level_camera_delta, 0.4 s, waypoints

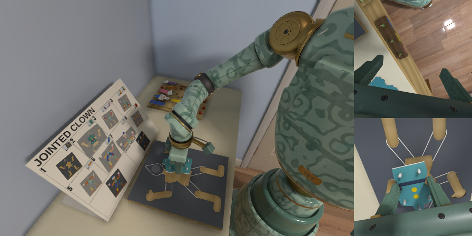R 16 526 329, 1 100 2, -20 2 -98, 52. L 215 425 3, 0 100 0, 53 0 -85, 110. Base. Camera 603, 1 69 72, 100 -1 0

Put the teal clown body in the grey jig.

R492521485500512501499 L500500500 B500500500
